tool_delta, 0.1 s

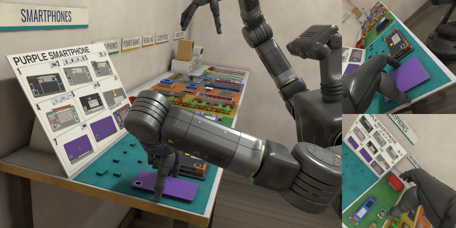R 107 45 1027, 0 100 0, -100 0 3, 96, tips 15 -12 123, 21 106 124, 4 106 125, -13 107 122, -28 104 102. L 23 371 595, 1 100 1, -29 2 -96, 88, tips 15 6 124, 23 -97 126, 6 -97 126, -10 -41 64, -22 -40 58. Base. Camera 386, 3 32 95, 100 -9 0

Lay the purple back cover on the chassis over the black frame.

R500500500500500500500 L497500491500500500499t500498500i500500500m500500500r500500501l500500501 B500500500
